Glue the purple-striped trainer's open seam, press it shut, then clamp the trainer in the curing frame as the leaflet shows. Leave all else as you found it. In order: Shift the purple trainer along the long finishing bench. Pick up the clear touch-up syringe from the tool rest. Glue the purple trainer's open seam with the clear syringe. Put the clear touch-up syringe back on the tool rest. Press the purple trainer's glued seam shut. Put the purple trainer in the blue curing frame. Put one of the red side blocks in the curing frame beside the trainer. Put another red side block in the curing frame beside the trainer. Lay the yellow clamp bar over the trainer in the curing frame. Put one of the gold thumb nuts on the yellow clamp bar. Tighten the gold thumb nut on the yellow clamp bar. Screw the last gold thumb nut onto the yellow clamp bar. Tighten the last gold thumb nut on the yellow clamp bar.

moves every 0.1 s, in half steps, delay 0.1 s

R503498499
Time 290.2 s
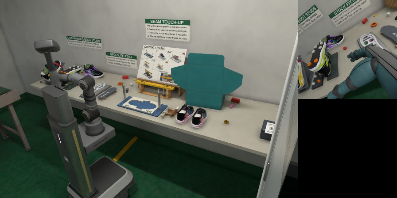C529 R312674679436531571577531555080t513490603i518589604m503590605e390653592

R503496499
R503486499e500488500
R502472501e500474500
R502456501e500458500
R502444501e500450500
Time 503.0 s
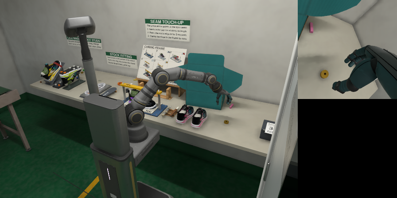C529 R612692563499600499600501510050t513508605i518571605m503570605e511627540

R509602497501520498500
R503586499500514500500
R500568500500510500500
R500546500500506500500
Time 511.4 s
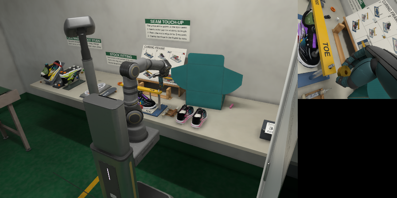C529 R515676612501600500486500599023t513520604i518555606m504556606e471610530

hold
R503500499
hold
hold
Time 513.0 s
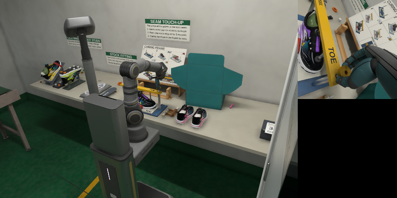C529 R509681615501600500486500599023t513520604i518555606m504556606e470610530

R502502501
R502504501
R502508501
R503510499
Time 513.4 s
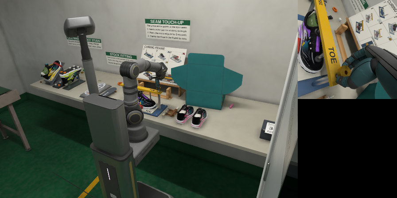C529 R509681615501600500486500599023t513520604i518555606m504556606e471610530

R501512498
R501514498
R501518498497500501500t502513497i500491497m500493497
R501514498
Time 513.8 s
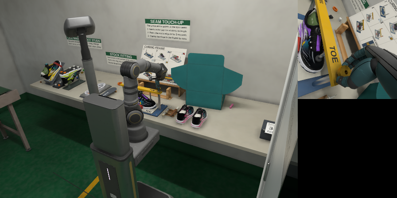C529 R509683615501600500486500599023t513520604i518555606m504557606e471610530

R501510498
hold
hold
R501502498500488500500t501510498i499493498m500495498
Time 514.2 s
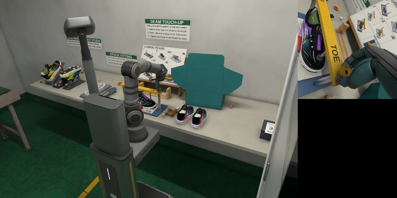C529 R508684616500600499486501599023t513521604i518555605m503557605e472610531

R502502501500474500500t500503500i500498500m500498500
R499502504500462500500t500499500i500501500m500501500
R497502508500458500500t500499500i500501500
R497500512502458501500t499499500i500502500m500502500
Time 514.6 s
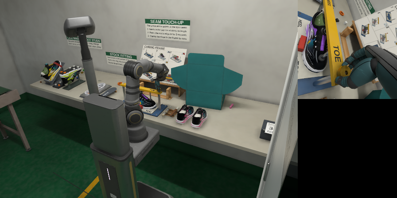C529 R508684616501600499473501596025t514518605i518556605m503557605e475610531

R493500514503462499500t499499500i500503500m500503500
R483500515503472499500t499497499i500508500m500506500
R470500516t497493499i500512500m500511500
R464500522500494500500t497489499i500515500m500514500
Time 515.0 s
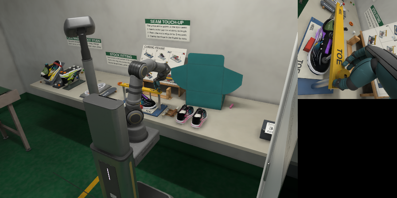C529 R507685617501600500456500590035t515512605i518559605m503560605e481611533

R467500528t497492499
R480500534i499506500m500506500
R496500538
R515500536t497503500
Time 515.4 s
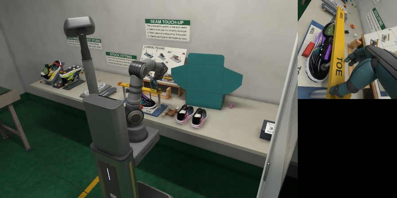C529 R502685621501600500453501588062t514499604i518573605m503573605e482612534

R529500529t494505500
R541500515t490506500
R547500502t489505501
R545500487t484503501
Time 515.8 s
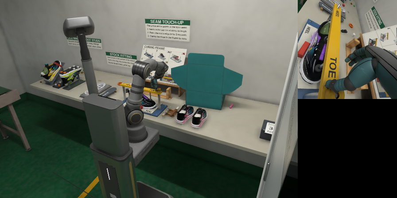C529 R503684625501600500454501589057t528504603i518574606m503574605e486613537

R539502473t480498501
R524504463t477490500
R511504462t475482500
R498504467t473474499
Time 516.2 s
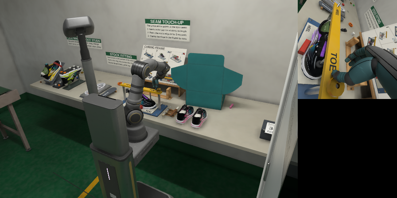C529 R506684623501600500454500589037t528524603i518574606m503574605e486613535

R489506483t472472498
R479504506t471481494
R471502522t483493495
R480498530t506505502
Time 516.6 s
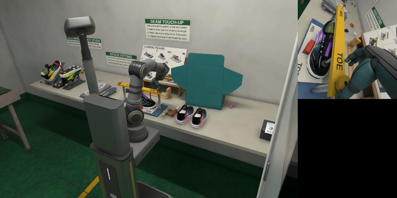C529 R504685620501600500454500589066t499495601i518574606m503574605e482612534

R496498536t513512504
R510498535t515516505
R520500535t510522503
R532504524t499523501
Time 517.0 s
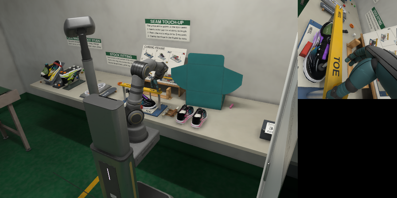C529 R502684623501600500454501589069t520493603i518574606m503574605e484612535

R543502507t492521500
R543504485t485515499
R536506471t482505500
R518506462t484493501
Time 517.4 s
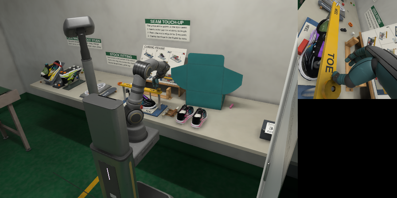C529 R506684625501600500454501589036t524525601i518574606m503574605e487614537

R502506461t485483503
R484506466t488473504
R476506475t492465505
R473506490t494458504
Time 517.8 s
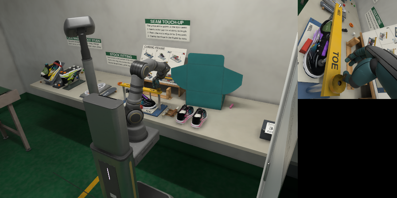C529 R506684621501600500453500589025t508536598i518574606m503574605e484612534

R478508505t497452502
R492510519t500451498
R510512528t504454494
R526508529t501466492
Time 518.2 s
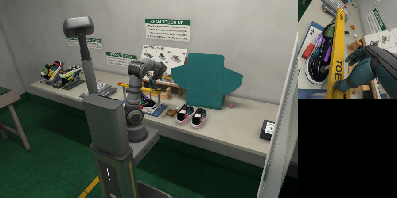C529 R500684622501600500453501588058t513503605i518574606m503574605e482612534

R536502526t497484494
R539500514t496497498
R540500500t494507502
R533500486t493512503
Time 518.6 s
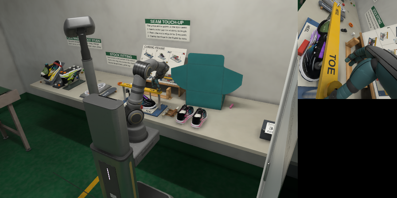C529 R505685625501600500454500589080t518478597i518574606m503574605e487613537

R522502474t494513503
R506500466t499514504
R493500464t502514504
R490500475t502513504
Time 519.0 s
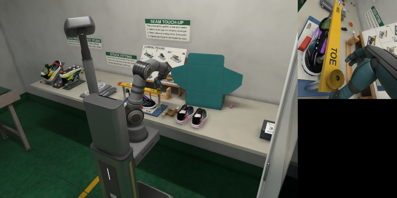C529 R508685621501600500453500588068t512493602i518574606m503574605e487613536

Rt500510502
hold
R500500500
Rt500502500
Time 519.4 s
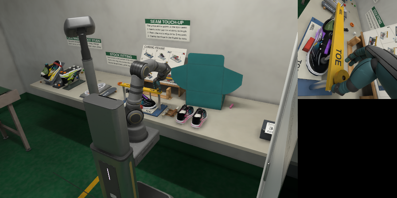C529 R507685619501600500453500588058t513503604i518574606m503574605e484612534

Rt500502500
Rt500503500
hold
hold
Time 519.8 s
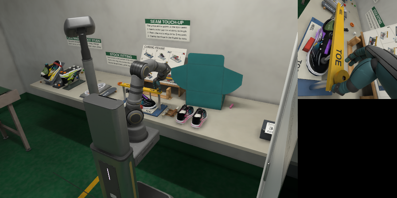C529 R507685619501600500453500588058t513503604i518574606m503574605e484612534

R499498502t500504500
hold
hold
hold
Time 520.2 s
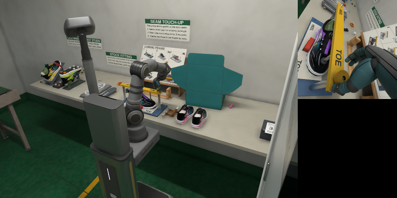C529 R507685619501600500453500588058t512503604i518574606m503574605e483612534

R487498501t500505500
R474498502
R467498510
R468498520t501507501
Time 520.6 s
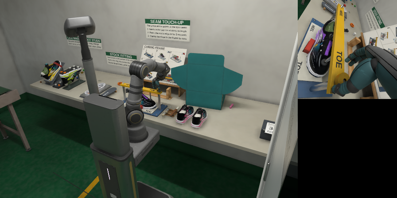C529 R505685619501600500453500589059t512502604i518574606m503574605e482612534

R481500533t501508501
R496500538
R515500536t498508500
R529500529t496506500e543514514
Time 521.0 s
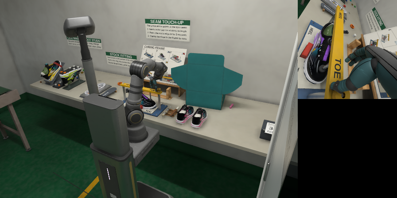C529 R501685623501600500453501588055t517506605i518574606m503574605e483612535

R539500514t493503500
R543502497t492499500
R538502479t491494500
R529504467t491488499
